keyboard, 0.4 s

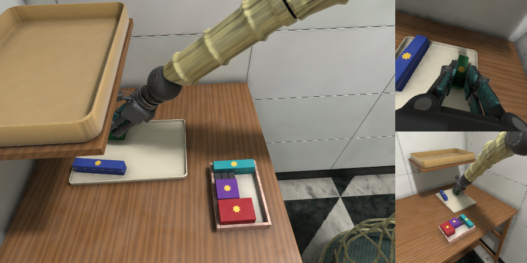R -250 556 523, -71 70 4, 6 0 100, 26. Camera 615, -1 75 67, 100 1 0

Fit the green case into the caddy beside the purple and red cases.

> d7 r35 s4 q2 x8
